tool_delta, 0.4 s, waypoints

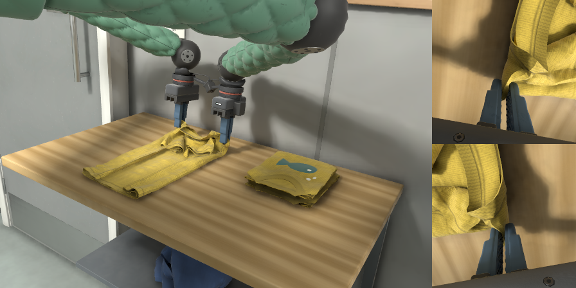R 46 415 1084, -6 99 -10, 56 11 82, 5. L -92 411 1189, -6 99 -9, -56 -11 -82, 8. Base. Camera 1283, 2 37 93, 100 -5 0

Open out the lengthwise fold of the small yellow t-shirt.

R499516518501501500501 L500482520499500500499 B500500500
